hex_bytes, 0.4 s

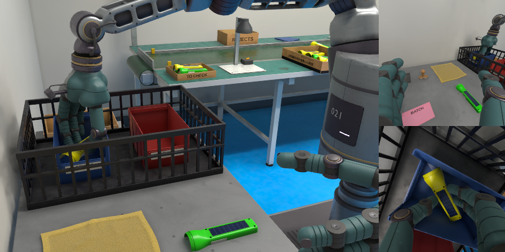R -316 489 960, -12 99 -2, -73 -8 68, 41, tips 0 -25 234, 37 26 236, 0 44 236, -37 86 235. L 187 343 469, -99 13 11, 10 -6 99, 202, tips 0 120 232, 37 -117 234, 0 -117 234, -37 -117 234. Camera 1318, 0 41 91, 100 -1 0

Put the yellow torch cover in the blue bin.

7DB7DC9A7800800800DEA8008008008008008008008008008008008006557DD83A800800800000800800800800800800800800800800800800
